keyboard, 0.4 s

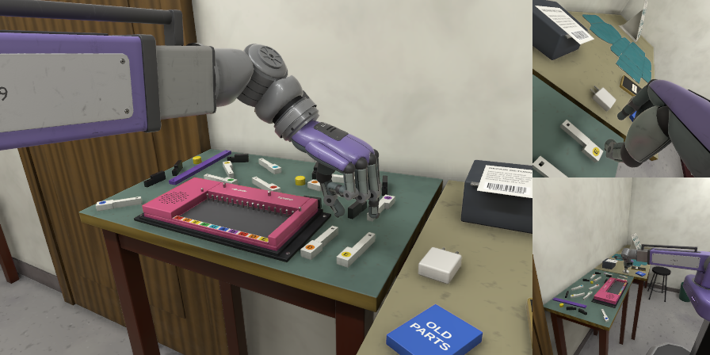R 107 267 531, 12 99 -7, 84 -14 -52, 18, tips 15 21 122, 15 71 123, 6 36 87, -9 31 78, -18 32 71. Base. Camera 1214, -3 37 93, 100 7 0

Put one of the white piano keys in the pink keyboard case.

> a4 f37 w10 e5 x7 thumb 0 3 0 index 0 -3 0 middle -1 0 1 ring 0 0 -1
